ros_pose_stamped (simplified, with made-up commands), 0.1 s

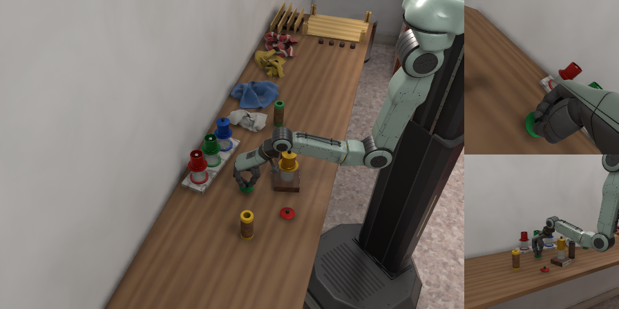R 502 -278 901, 0 0 -100, 75 -66 0, 5, tips 20 42 148, 31 67 150, 8 66 150, -13 48 73. Base. Camera 1110 680 2180, -35 -62 -70, -85 52 -3
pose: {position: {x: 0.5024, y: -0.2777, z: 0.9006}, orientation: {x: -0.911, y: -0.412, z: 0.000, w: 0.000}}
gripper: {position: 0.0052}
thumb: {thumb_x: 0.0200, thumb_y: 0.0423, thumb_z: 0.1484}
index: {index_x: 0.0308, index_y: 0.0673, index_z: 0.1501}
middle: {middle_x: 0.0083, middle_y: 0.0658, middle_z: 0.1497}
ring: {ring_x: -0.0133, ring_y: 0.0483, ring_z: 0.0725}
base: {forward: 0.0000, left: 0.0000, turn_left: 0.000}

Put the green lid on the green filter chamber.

pose: {position: {x: 0.5055, y: -0.2921, z: 0.9380}, orientation: {x: -0.911, y: -0.412, z: -0.002, w: -0.002}}
gripper: {position: 0.0000}
thumb: {thumb_x: 0.0201, thumb_y: 0.0483, thumb_z: 0.1466}
index: {index_x: 0.0302, index_y: 0.0644, index_z: 0.1491}
middle: {middle_x: 0.0081, middle_y: 0.0628, middle_z: 0.1484}
ring: {ring_x: -0.0133, ring_y: 0.0494, ring_z: 0.0698}
